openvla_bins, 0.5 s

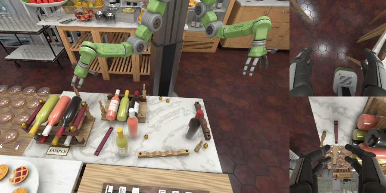R -418 -85 905, -52 60 61, 5 73 -68, 37, tips 19 -26 146, 18 26 147, -18 26 147, -18 -26 147. L 678 -159 899, 19 89 42, -87 35 -34, 126, tips 18 74 147, 18 -74 147, -18 -74 147, -18 74 147. Base. Camera 809, 0 -69 -73

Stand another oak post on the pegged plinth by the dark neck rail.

64 104 178 129 118 118 75 128 128 128 128 128 128 128 128 128 128 128 128 128 128 128 128 128 128 255 128 128 128 128 128 128 128 128 128 128 128 128 128 128 128
